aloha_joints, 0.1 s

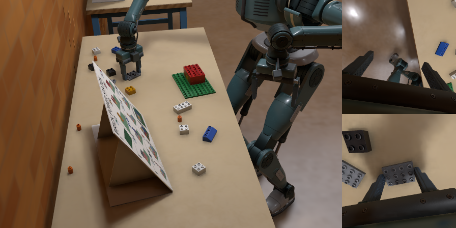R joints 81 53 -105 87 -94 68 117, 486 -321 12, 0 0 -100, -99 -14 0, 66. L joints 122 80 -118 116 -84 92 -114, 370 379 199, 0 1 -100, 51 -86 -1, 110. Torso joints 333. Base. Camera 1271 1176 977, -45 -69 -58, -82 57 -4
[2.136, 1.405, -2.055, 2.030, -1.462, 1.603, -1.997, 1.00, 1.420, 0.931, -1.826, 1.521, -1.648, 1.191, 2.045, 0.60, 0.333, 0.000, 0.000, 0.000]

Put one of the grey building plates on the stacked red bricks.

[2.136, 1.404, -2.055, 2.030, -1.462, 1.603, -1.997, 1.00, 1.418, 0.935, -1.826, 1.523, -1.649, 1.187, 2.043, 0.49, 0.333, 0.000, 0.000, 0.000]
